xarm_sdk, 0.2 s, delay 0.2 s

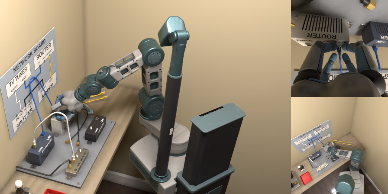R 434 417 123, 45 50 -74, -17 86 47, 27, tips 0 -22 157, 22 0 157, 0 24 157, -24 0 157. Base. Camera -910 912 1312, 64 -47 -61, -55 -83 7
arm.set_servo_cartesian([434.1, 416.7, 123.4, 147.6, 28.4, 174.6])
arm.set_gripper_position(142)
arm.move_thumb(0.0, -21.7, 157.4)
arm.move_index(21.7, 0.0, 157.3)
arm.move_middle(0.0, 24.1, 157.2)
arm.move_ring(-24.3, 0.0, 157.5)
base.move(0.0, 0.0, 0.0)

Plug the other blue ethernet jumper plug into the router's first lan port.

arm.set_servo_cartesian([434.3, 416.6, 122.9, 147.6, 28.4, 174.6])
arm.set_gripper_position(29)
arm.move_thumb(0.0, -24.2, 157.7)
arm.move_index(23.2, 0.0, 158.3)
arm.move_middle(0.0, 9.5, 153.3)
arm.move_ring(-8.9, 0.0, 153.4)
base.move(-0.1, 0.0, 0.0)
